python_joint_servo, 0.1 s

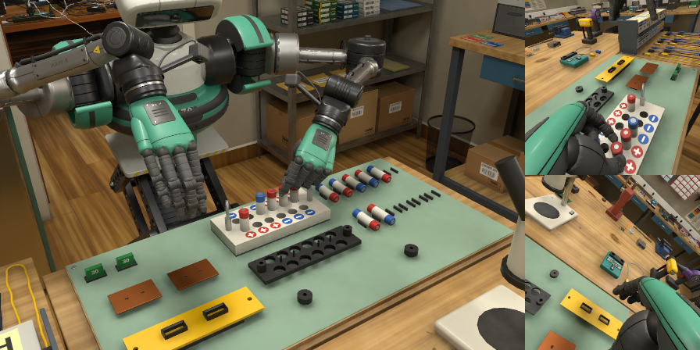R joints 120 50 -85 100 78 -83 49, 573 -177 1091, 0 0 -100, 100 2 0, 96, tips 15 -12 123, 21 106 124, 4 106 125, -13 107 122, -28 104 102. L joints 93 63 -80 117 104 -50 22, 461 75 960, -28 -40 -87, -81 59 -1, 9, tips 15 -30 124, 16 -64 126, 7 -45 63, -10 -42 56, -22 -42 51. Torso joints 196. Base. Camera 1207 -392 1475, -76 43 -49, 50 87 -3
right.servo_j([2.091, 0.874, -1.476, 1.752, 1.356, -1.455, 0.863])
right.gripper.move(0.096)
right.move_thumb(0.015, -0.012, 0.123)
right.move_index(0.021, 0.106, 0.124)
right.move_middle(0.004, 0.106, 0.125)
right.move_ring(-0.013, 0.107, 0.122)
right.move_little(-0.028, 0.104, 0.102)
left.servo_j([1.630, 1.105, -1.393, 2.035, 1.816, -0.880, 0.377])
left.gripper.move(0.009)
left.move_thumb(0.015, -0.030, 0.124)
left.move_index(0.016, -0.064, 0.126)
left.move_middle(0.007, -0.045, 0.063)
left.move_ring(-0.010, -0.042, 0.056)
left.move_little(-0.022, -0.042, 0.051)
torso.move(0.196)
base.move(0.000, 0.000, 0.000)

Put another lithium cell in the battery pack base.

left.gripper.move(0.012)
left.move_thumb(0.016, -0.029, 0.124)
left.move_index(0.015, -0.065, 0.126)
left.move_middle(0.007, -0.046, 0.066)
left.move_ring(-0.010, -0.040, 0.059)
left.move_little(-0.021, -0.041, 0.051)
